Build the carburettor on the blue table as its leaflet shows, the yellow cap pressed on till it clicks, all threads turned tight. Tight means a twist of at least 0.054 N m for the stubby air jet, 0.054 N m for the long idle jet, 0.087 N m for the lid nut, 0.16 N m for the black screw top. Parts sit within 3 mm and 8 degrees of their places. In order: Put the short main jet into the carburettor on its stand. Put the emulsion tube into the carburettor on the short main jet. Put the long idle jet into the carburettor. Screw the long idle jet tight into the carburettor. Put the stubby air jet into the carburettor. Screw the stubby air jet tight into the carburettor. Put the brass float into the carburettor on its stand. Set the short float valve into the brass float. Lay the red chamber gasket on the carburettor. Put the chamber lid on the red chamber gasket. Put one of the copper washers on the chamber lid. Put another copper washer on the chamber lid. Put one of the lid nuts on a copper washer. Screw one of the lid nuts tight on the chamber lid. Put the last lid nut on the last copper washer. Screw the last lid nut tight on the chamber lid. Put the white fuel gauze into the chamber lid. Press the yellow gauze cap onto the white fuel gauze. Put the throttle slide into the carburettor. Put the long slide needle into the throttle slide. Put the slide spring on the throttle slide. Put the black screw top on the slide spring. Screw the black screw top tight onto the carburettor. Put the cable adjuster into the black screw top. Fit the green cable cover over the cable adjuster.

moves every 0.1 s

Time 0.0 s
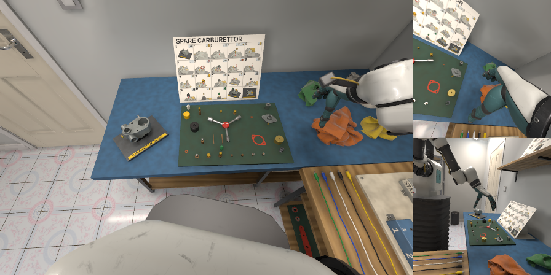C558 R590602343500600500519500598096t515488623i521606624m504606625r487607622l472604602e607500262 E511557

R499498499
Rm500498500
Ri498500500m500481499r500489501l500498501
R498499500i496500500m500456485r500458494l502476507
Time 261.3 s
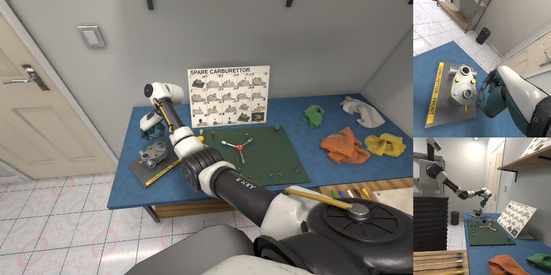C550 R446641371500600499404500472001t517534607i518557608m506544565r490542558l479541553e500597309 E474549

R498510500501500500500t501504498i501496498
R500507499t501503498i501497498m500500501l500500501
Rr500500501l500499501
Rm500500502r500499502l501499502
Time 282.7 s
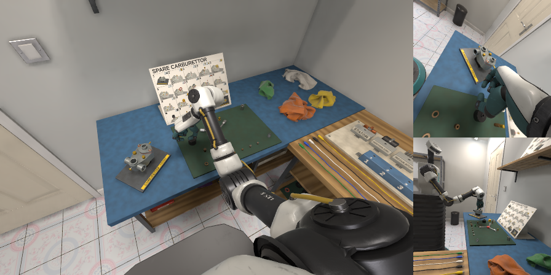C550 R481638367500600500402500482005t518532606i518562608m507544574r490540566l479540559e525615303 E474549

hold
hold
hold
hold
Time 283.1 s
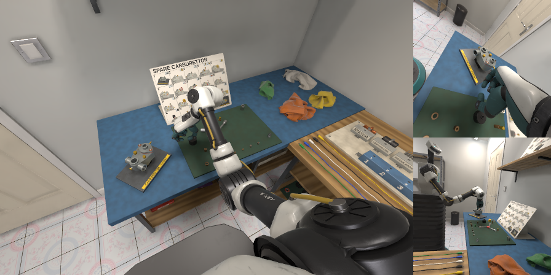C550 R481638367500600500402500482005t518532606i518562608m507544574r490540566l479540559e526615303 E474549

R510498501500503500500
R521498503500507500500
R536499506500511500500
R548499509500515500500
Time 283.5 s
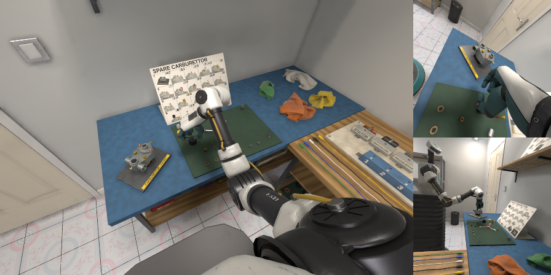C550 R489638368500600500400500490005t518532606i518562608m507544574r490540566l479540559e534617303 E474549

R557499511500517500500
R560499511500518500500
R560499511500518500500
R560498511500519500500
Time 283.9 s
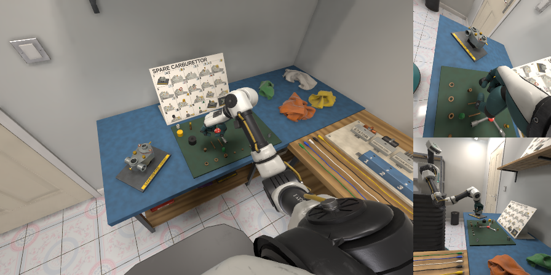C550 R512638373500600500401500515005t518532606i518562608m507544574r490540566l479540559e561615302 E474549

R559498511500519500500
R560499511500519500500
R560501512500518500500
R558504512501518500500
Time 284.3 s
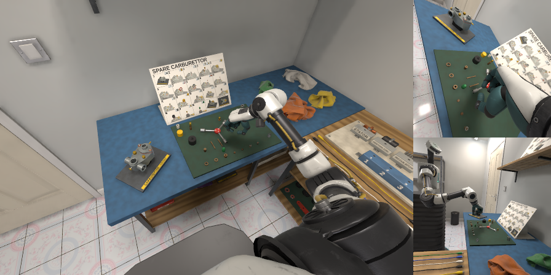C550 R536639378500600499408500540005t518532606i518562608m507544574r490540566l479540559e586604298 E474549

R554517511501517500500
R546530508500514500500
R530539505500509500500
R516539503500505500500
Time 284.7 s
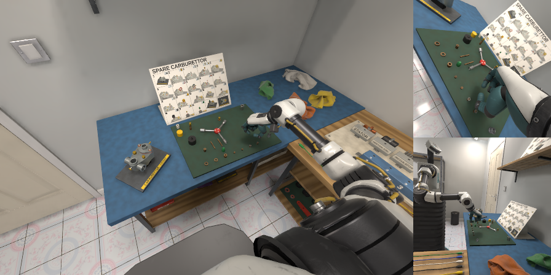C550 R555649383500600500418500558005t518532606i518562608m507544574r490540566l479540559e596597293 E474549

R506531501
R501519500501501499500
R499512499
R499511498
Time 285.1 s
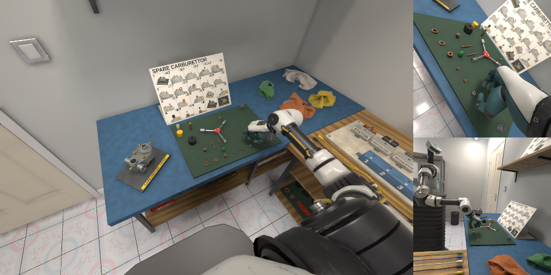C550 R557660383500600500419500559005t518532606i518562608m507544574r490540566l479540559e592603292 E474549

R499506499
hold
hold
hold
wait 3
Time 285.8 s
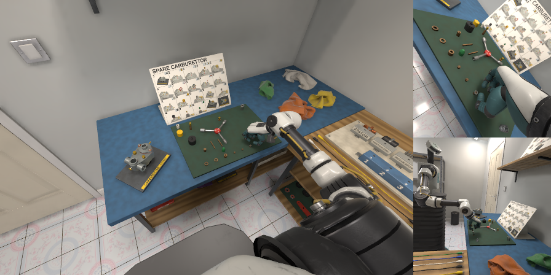C550 R557662383500600500419500559005t518532606i518562608m507544574r490540566l479540559e591604292 E474549

R499504499500499500500
R498510500500498500500
R497512500500498500500
R497509499
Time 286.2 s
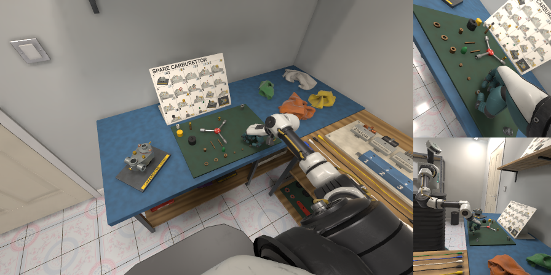C550 R556666383500600500418500557005t518532606i518562608m507544574r490540566l479540559e588606293 E474549

R498507499
R500505499
R500502499
R499500499
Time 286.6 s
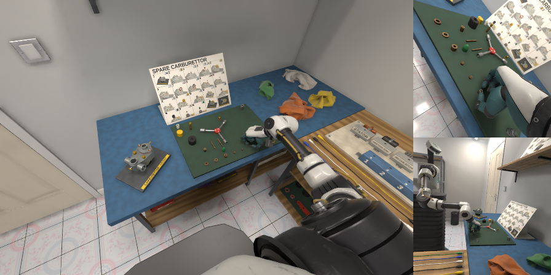C550 R556668383500600500418500557005t518532606i518562608m507544574r490540566l479540559e587607293 E474549

hold
Rt499505500i500494499
hold
Rt500504500
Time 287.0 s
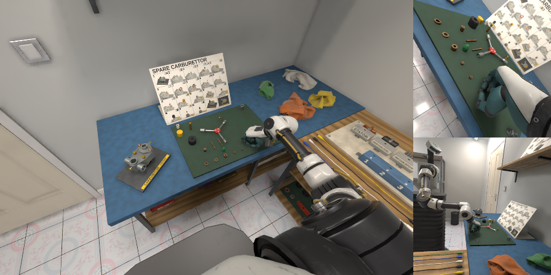C550 R556668383500600500418500557000t517535607i518557608m507544574r490540566l479540559e586607293 E474549

Rt500498500i500495500
Ri500499500
Rt500501498i500498498m500500499r500500499l500500499
Rt501503498m500500497r500500497l500500497
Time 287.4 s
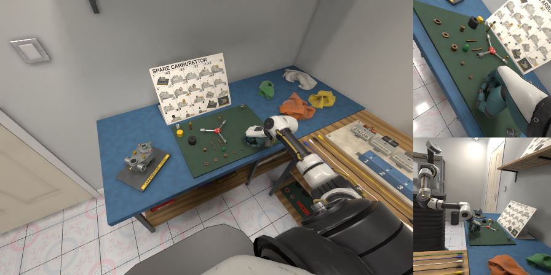C550 R556668383500600500418500557001t517534606i519555607m507544573r490540565l479540559e586607293 E474549

Ri501498499
Rm500500497r500500497
Rm500500497r500500497l500500498
Ri500497499m500500497l500500498
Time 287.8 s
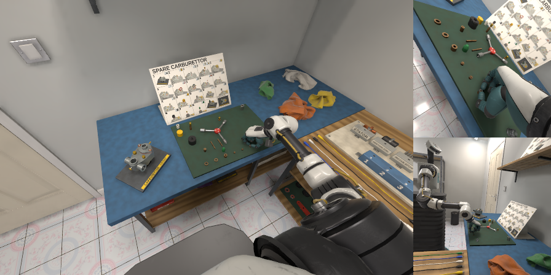C550 R556668383500600500418500557000t518535606i519556607m507544569r491540561l479540556e586607293 E474549

R499498499m500500497r499501498l500501498
R499494499
R499489499
R499485499
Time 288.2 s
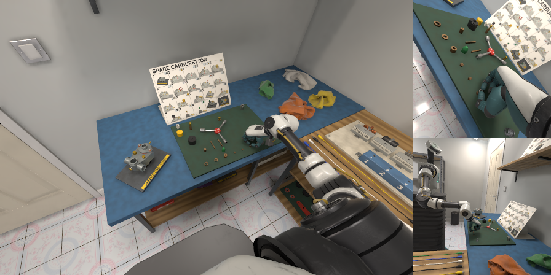C550 R556666383500600500418500557000t518535606i519555608m507544567r490541560l478541554e587607293 E474549

R499482499
R498470499500503500500
R495458499500507500500
R487451500500516500500
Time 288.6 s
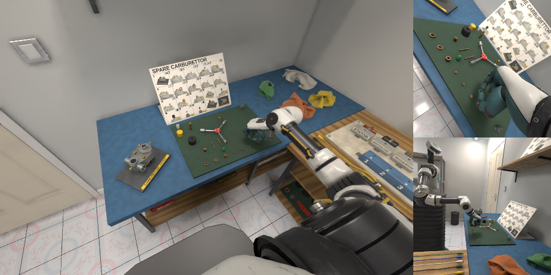C550 R555653383500600500422500563000t518535606i519555608m507544567r490541560l478541554e593601292 E474549

R479453499499525500500
R473464499499531500500
R471476499500535500500
R471488500500536500500t499502499i500496498r500501499l501500499
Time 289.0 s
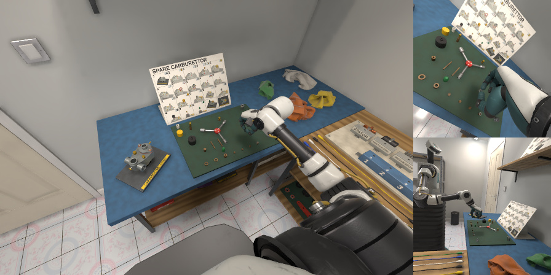C550 R545640383500600500457500590000t518535606i519555608m507544567r490541560l478541554e591605290 E474549

R471494501500537500500
R471497501500537500500
R470499500500537500500
R470500499499537499500
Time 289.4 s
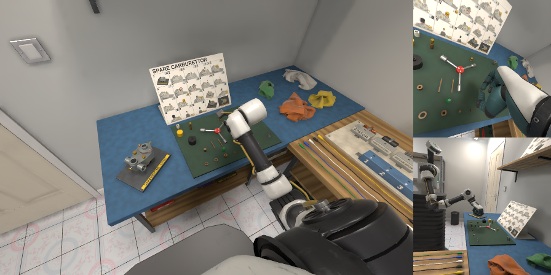C550 R534639383499600500508500600000t517535606i519555608m507544567r490542559l479541553e562622289 E474549

R470500499499536499500
R470499500499536499500
R470500499499535499500
R475500499499529499500
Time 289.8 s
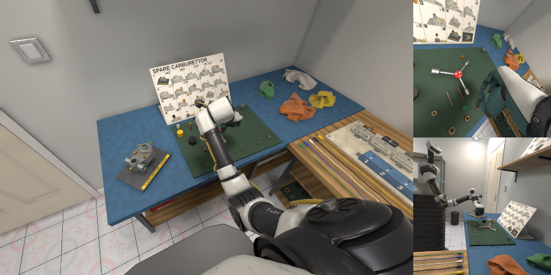C550 R523639383499600500555500584000t517535606i519555608m507544567r490542559l479541553e532624292 E474549

R481499499500521499500
R490499499500512499500
R496499498t500502500i501497499
Rr500500501l500500501
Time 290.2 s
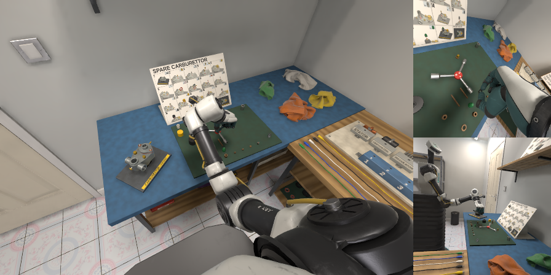C550 R520639383500600500567500574000t517534606i519555608m507544567r490542559l479541553e523621293 E474549

R499498499m500500501
hold
hold
hold
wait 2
